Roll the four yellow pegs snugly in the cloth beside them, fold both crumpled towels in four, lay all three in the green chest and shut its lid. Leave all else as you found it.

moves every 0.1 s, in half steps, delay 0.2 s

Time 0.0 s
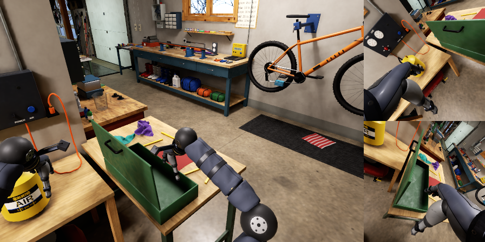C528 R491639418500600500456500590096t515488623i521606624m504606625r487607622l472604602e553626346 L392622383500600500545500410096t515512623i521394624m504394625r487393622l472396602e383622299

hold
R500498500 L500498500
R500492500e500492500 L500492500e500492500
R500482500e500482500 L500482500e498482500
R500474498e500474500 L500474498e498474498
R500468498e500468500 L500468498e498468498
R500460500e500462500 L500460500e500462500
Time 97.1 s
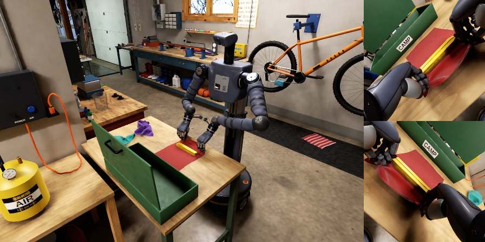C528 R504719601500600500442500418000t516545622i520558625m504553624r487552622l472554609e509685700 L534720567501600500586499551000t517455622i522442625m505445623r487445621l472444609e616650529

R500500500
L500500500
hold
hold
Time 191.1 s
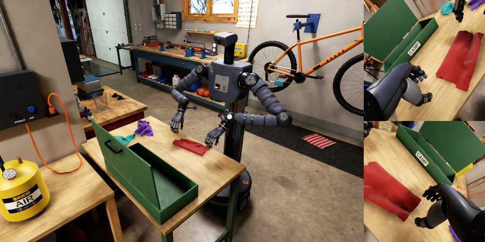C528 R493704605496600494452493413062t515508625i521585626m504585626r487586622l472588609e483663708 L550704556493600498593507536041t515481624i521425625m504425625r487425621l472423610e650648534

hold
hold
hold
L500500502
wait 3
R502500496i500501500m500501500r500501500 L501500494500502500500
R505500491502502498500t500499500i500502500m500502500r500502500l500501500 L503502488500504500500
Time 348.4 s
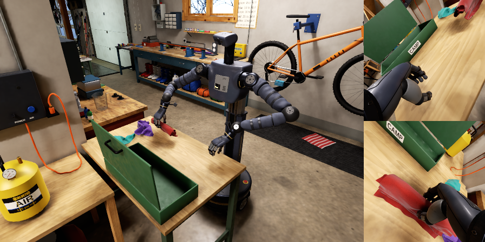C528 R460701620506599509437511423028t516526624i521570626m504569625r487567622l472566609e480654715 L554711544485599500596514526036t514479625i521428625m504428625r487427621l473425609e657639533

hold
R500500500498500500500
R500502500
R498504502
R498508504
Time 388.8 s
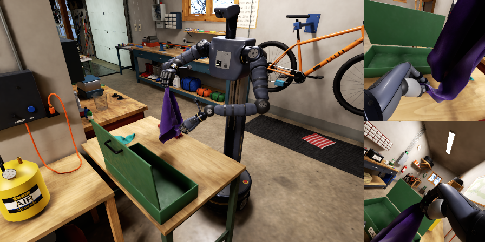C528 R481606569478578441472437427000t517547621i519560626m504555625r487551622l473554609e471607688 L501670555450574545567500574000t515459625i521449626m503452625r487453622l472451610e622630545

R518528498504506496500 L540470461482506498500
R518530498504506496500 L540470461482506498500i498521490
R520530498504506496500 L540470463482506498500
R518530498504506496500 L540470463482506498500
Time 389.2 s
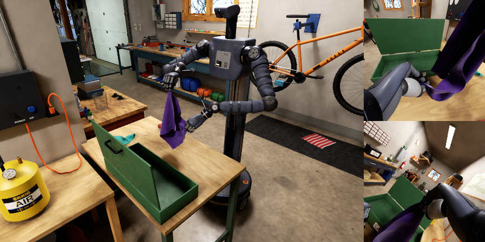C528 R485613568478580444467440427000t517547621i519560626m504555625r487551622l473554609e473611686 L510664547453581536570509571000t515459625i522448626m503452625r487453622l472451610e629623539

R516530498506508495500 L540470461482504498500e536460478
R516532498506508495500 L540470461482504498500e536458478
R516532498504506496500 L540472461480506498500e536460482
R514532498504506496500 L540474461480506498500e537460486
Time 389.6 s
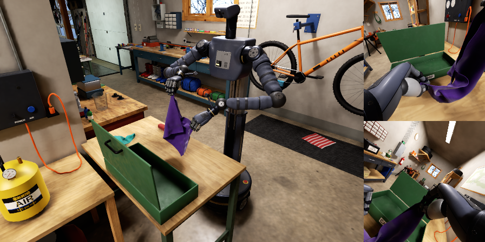C528 R489620568478583448461444427000t517546621i519560626m504555625r487551622l473554609e476616683 L519658538456586526572517567000t515458625i522448626m503452625r487453622l472451610e638615535

R512532497502506496500 L540474461482504498500
R510532497502506496500 L542474461482504498500
R512532499501506494500 L542476463482502500500
R510532499502506496500 L542478461482498500500
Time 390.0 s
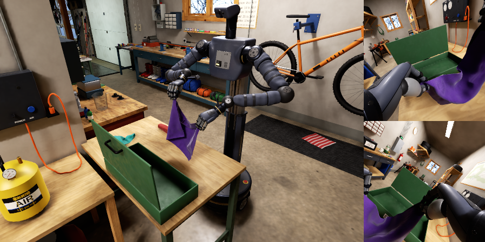C528 R491627567479584450456446428000t517546621i519560626m504555625r487551622l473554609e479621681 L528652529458589514575526561000t515458625i522448626m503452625r487453622l472451610e646606532

R510534499504506496500 L542480461482496500500
R510532499504506496500 L544480461480496502500
R510534499502506496500 L544482461480496502500
R510534499502506496500e514512496 L544484461482494502500
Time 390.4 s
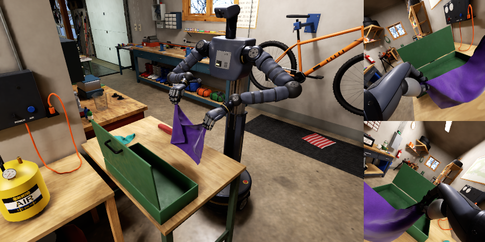C528 R493634567480586453451449429000t517546621i519560626m504555625r487551622l473554609e483625680 L538648520457590500573535559000t515458625i522448626m503452625r487453622l472451610e655600533

R508532499502506496500e511510495 L542484461482494502500
R504530498502506496500 L540486463482494502500
R504530498504506496500 L534488466484496502500
R504522500 L525490475488498501500
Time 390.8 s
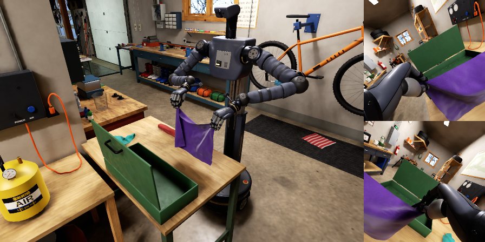C528 R495641567481587455446452431000t517546621i519560626m504555625r487551622l473554609e486628679 L547645511456589486570544557000t515458625i522448626m503452625r487453622l472451610e663594535

R502512500500502498500 L516494484494498501500
R500504500 L507498493
L502500498498500500500
L500500500
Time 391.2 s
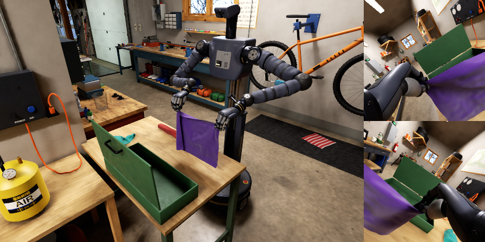C528 R495644567481587455444453431000t517546621i519560626m504555625r487551622l473554609e487629679 L550644508455588483569546556000t515458625i522448626m503452625r487453622l472451610e666591536

hold
hold
hold
hold
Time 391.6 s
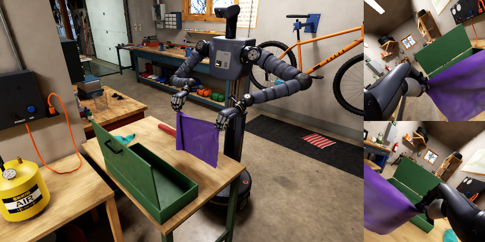C528 R495644567481587455444453431000t517546621i519560626m504555625r487551622l473554609e487630679 L550644508455588482569547555000t515458625i522448626m503452625r487453622l472451610e666592536

hold
hold
hold
hold
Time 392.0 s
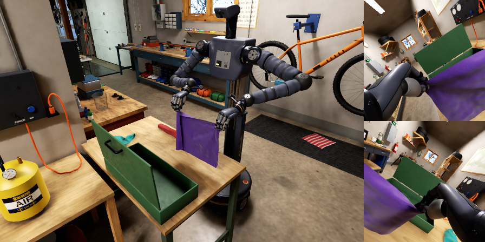C528 R495644567481587455444453431000t517546621i519560626m504555625r487551622l473554609e487629679 L550644508455588482569547555000t515458625i522448626m503452625r487453622l472451610e666592536

hold
hold
hold
hold
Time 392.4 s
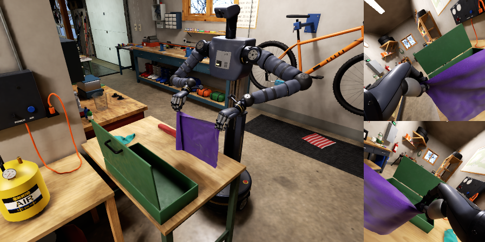C528 R495644567481587455444453431000t517546621i519560626m504555625r487551622l473554609e487629679 L550644508455588482569547555000t515458625i522448626m503452625r487453622l472451610e666592536

hold
hold
hold
R500500502498502496500 L500500502500498498500
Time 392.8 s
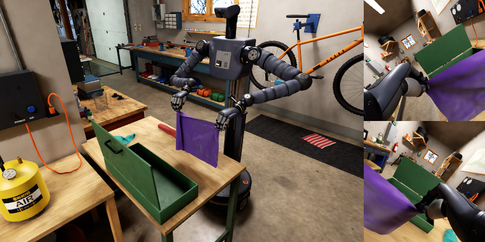C528 R495644567481587455444453431000t517546621i519560626m504555625r487551622l473554609e487629679 L550644508455588482569547555000t515458625i522448626m503452625r487453622l472451610e666592536

R500500504495502492500 L502500502498496496500
R499500506489504487500 L502500502495496494500
R499500508484506482500 L502500504493494493500
R497500510481508476500 L503498506493492491500
R497502510479508474500 L505498506493490489500
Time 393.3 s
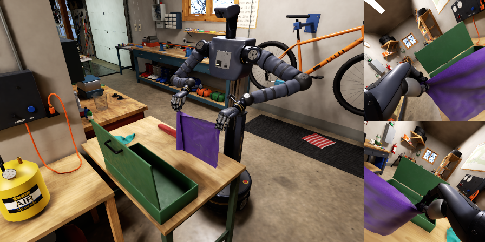C528 R495644567486586451439453436000t517546621i519560626m504555625r487551622l473554609e489631683 L550644508459588479569546556000t515458624i522448626m503452625r487453622l472451610e665592536

R499502510477508474500e516512534 L505500506491490489500
R499502510477508474500 L504500504491490489500
R499502510479506474500 L504500504493492489500
R499502508481506478500 L504500504493494491500
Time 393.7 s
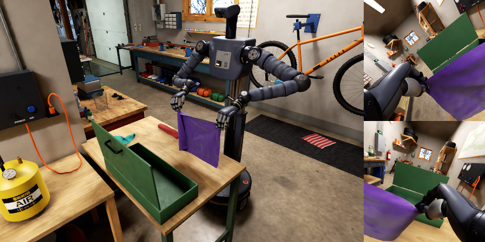C528 R496644569501577436426458448000t517546621i519560626m504555625r487551622l473554609e493634690 L552644508469590469568544558000t515458624i522447626m503452625r487453622l472451610e663595536

R499502506486506483500 L502500504495494492500
R500500504493504491500 L502498502495496494500
R500500502498502496500 L500500500498498498500
R500500500
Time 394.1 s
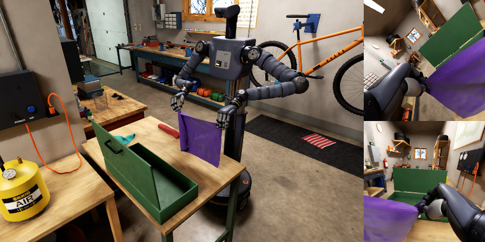C528 R496644570507570429419463455000t517546621i519560626m504555624r487551622l473554609e497636694 L553644509475590465568542560000t515458624i522447626m503452625r487453622l472451610e661597535

L500500500
hold
hold
hold
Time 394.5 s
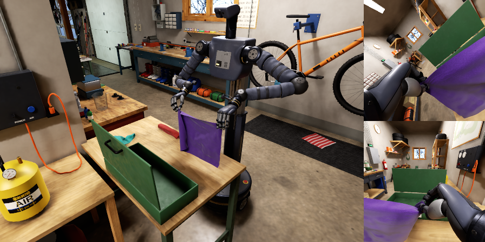C528 R496644570508569428419463455000t517546621i519560626m504555624r487551622l473554609e497637694 L552644509475590465568542560000t515458624i522447626m503452625r487453622l472451610e661597535

hold
R500506498500498498500 L496494500
R500512496499498494500 L492486503498500502500
R499524492499498490500 L483472506496502502500
R501534488501496488500 L475462509494504505500e485500492
R500538484500496486500 L471454509494504505500
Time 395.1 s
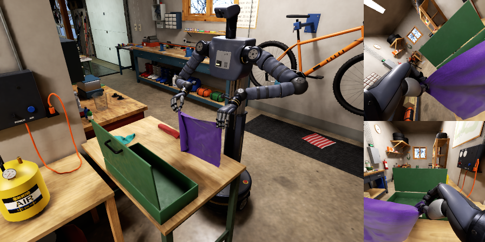C528 R496647569511569428418466454000t517546621i519560626m504555624r487551622l473554609e497637694 L551641509474589463568544559000t515458624i522447626m503452624r487453622l472451610e660598535

R502540482500496484500 L467450512494502505500
R504540481500494484500e496500486 L465448514493502507500
R504538479500494484500e492498485 L465448514493504507500
R506536479500496484500e498500480 L465450514493504507500
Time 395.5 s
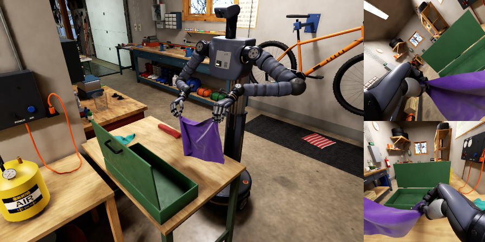C528 R497654566520568429416474452000t517546621i519560626m504555624r487551622l473554609e498637691 L544632511470587461568548556000t515458624i522447626m503452625r487453622l472451610e655599533

R508532477502496484500 L465450514493502507500
R509532475502498486500 L465452514493502507500
R511530473503498488500 L463452514492504505500
R513528472503498488500 L464452516492504505500
